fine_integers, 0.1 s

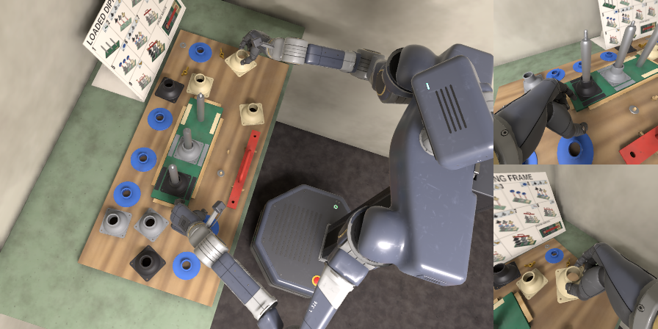R 518 -319 165, 44 23 -87, 46 -89 0, 19, tips 15 21 124, 15 67 125, 7 44 68, -10 40 60, -21 40 54. L 504 190 87, -6 -49 -87, -99 11 0, 35, tips 15 -12 124, 15 -81 126, 7 -44 74, -10 -41 65, -21 -39 59. Base. Camera 378 457 1343, 1 -34 -94, -95 -30 10
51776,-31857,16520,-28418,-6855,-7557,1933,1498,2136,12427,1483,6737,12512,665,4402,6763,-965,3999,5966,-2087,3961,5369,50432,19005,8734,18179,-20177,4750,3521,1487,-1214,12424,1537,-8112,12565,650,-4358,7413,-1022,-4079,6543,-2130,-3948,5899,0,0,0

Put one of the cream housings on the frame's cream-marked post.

52522,-29786,20989,-27769,-8330,-7363,455,1611,3908,12038,1730,5141,12042,664,4401,6507,-975,4012,5861,-2063,3974,5242,48304,20530,8063,16300,-21417,4296,3535,1480,-1144,12422,1540,-8116,12563,652,-4385,7378,-1022,-3978,6630,-2093,-3954,5906,1,7,3
